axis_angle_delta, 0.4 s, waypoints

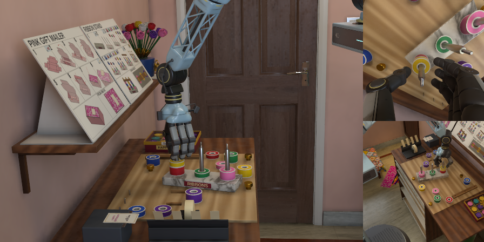R 761 -11 129, -1 4 -100, -41 91 4, 59, tips 0 -43 176, 30 32 177, 0 39 179, -30 32 177. Camera 799 1703 680, -3 -97 -25, -100 5 -4

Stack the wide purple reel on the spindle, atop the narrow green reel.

position: -1.3 5.1 8.3; rotation: -0.36 0.93 0.08 0.2; gripper: 9.1; thumb: 0.0 -1.8 0.0; index: 0.0 2.3 0.1; middle: 0.0 1.7 -0.1; ring: 0.0 2.3 0.1
